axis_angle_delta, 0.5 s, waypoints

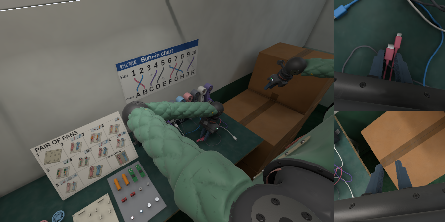R 482 -611 254, 44 -16 -88, -35 -94 0, 25. L 564 -167 21, -2 38 -92, 100 5 0, 21. Base. Camera 122 372 842, 64 -40 -66, -57 -82 -5

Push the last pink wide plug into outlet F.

right position: 0.0 0.0 0.0
left position: 0.0 0.0 0.0; rotation: 0.71 0.70 0.05 0.1; gripper: 0.0
